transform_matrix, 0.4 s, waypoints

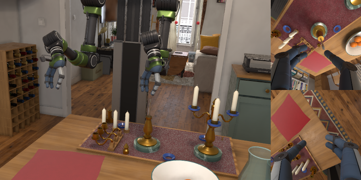R 542 -251 254, 34 -2 -94, -52 -83 -17, 51, tips 0 -35 145, 12 33 146, -12 33 146. L 538 202 277, 14 -11 -98, 76 65 3, 45, tips 0 31 145, 12 -31 146, -12 -31 147. Base. Camera 1687 325 632, -94 -15 -30, -18 98 6
right matrix: 0.781 -0.524 0.340 0.542 -0.550 -0.835 -0.024 -0.251 0.297 -0.169 -0.940 0.254; gripper: 0.051; thumb: 0.000 -0.035 0.145; index: 0.012 0.033 0.146; middle: -0.012 0.033 0.146
left matrix: -0.632 0.763 0.135 0.538 0.755 0.646 -0.112 0.202 -0.173 0.031 -0.984 0.277; gripper: 0.045; thumb: 0.000 0.031 0.145; index: 0.012 -0.031 0.146; middle: -0.012 -0.031 0.147
base: 0.000 0.000 0.000

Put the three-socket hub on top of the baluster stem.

right matrix: 0.780 -0.524 0.341 0.542 -0.550 -0.835 -0.024 -0.251 0.297 -0.169 -0.940 0.254
left matrix: -0.203 0.965 0.164 0.437 0.968 0.223 -0.118 0.109 -0.151 0.135 -0.979 0.208; middle: -0.012 -0.031 0.146
